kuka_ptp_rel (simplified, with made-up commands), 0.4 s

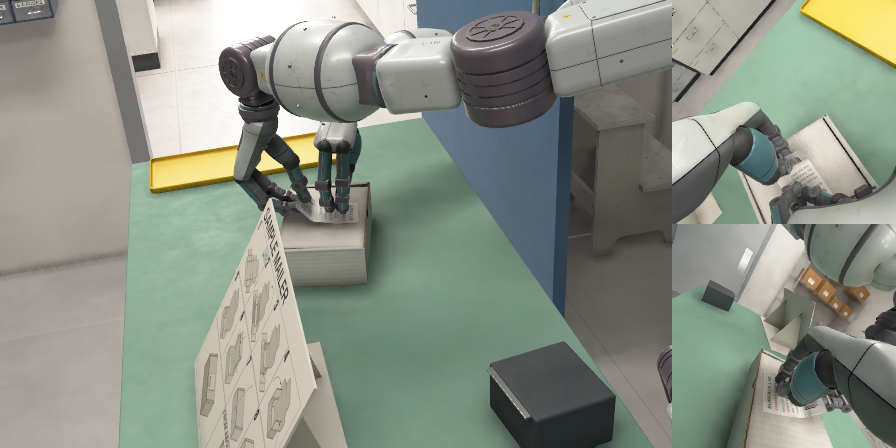R joints 41 33 -32 89 89 -63 -55, 695 -96 954, 11 36 -93, 26 89 38, 0, tips 21 50 153, 30 65 154, 6 63 154. L joints 85 3 -89 48 80 -82 40, 767 -106 964, -59 7 -81, -80 8 59, 0, tips 22 -48 152, 30 -66 154, 6 -63 154. Torso joints 565. Base. Camera 685 1227 1675, 1 -87 -50, -99 4 -9

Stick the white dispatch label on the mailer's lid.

R: PTP_REL {A1 -0.12, A2 -0.08, A3 -0.02, A4 -0.18, A5 -0.01, A6 0.08, A7 -0.24}
L: PTP_REL {A1 -0.01, A2 0.09, A3 0.04, A4 -0.05, A5 -0.01, A6 0.01, A7 -0.14}
